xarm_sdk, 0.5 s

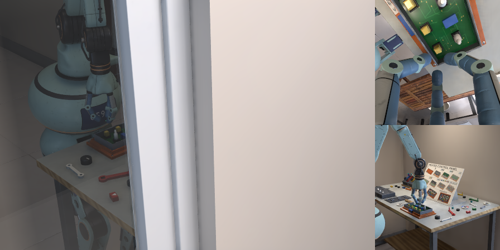R 272 -122 94, -2 -1 -100, 50 -86 0, 23, tips 0 -19 147, 18 10 147, -17 9 147. Base. Camera 1764 -1060 905, -68 58 -44, 66 75 -4
arm.set_servo_cartesian([272.0, -122.5, 94.3, -179.9, 1.3, 30.1])
arm.set_gripper_position(140)
arm.move_thumb(0.0, -19.5, 147.1)
arm.move_index(17.7, 9.8, 146.9)
arm.move_middle(-16.9, 9.2, 146.7)
base.move(0.0, 0.0, 0.0)

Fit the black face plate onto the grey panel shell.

arm.set_servo_cartesian([272.2, -122.6, 101.7, -179.6, 1.5, 30.1])
arm.set_gripper_position(292)
arm.move_thumb(0.0, -37.5, 152.1)
arm.move_index(32.1, 18.5, 151.9)
arm.move_middle(-31.9, 18.2, 151.7)
